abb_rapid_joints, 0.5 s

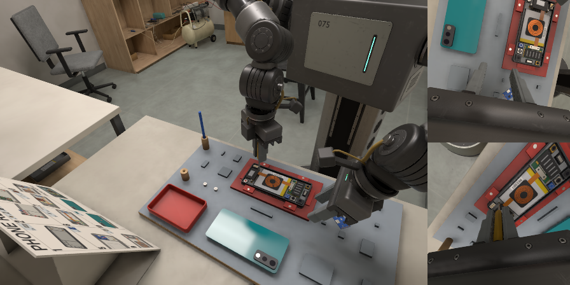R joints 122 -4 -121 99 -52 27 31, 478 2 87, 0 0 -100, 30 95 0, 14. L joints 103 47 -98 112 -60 12 -94, 526 197 101, 13 -45 -88, -96 -27 0, 42. Torso joints 628. Camera 849 308 552, -45 -61 -65, -74 66 -10
T_ROB_R: MoveAbsJ [122.0,-4.1,-121.3,98.9,-51.9,26.7,30.7], vmax, fine, tool0;
T_ROB_R: g_MoveTo 13.5;
T_ROB_L: MoveAbsJ [103.2,46.8,-97.7,111.8,-60.2,12.4,-94.5], vmax, fine, tool0;
T_ROB_L: g_MoveTo 41.7;
Set_torso [627.9];

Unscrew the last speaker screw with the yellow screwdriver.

T_ROB_R: MoveAbsJ [125.8,-6.6,-128.6,99.8,-42.1,28.8,-38.7], vmax, fine, tool0;
T_ROB_R: g_MoveTo 0.0;
T_ROB_L: MoveAbsJ [103.1,46.8,-97.7,111.6,-60.2,12.5,-94.6], vmax, fine, tool0;
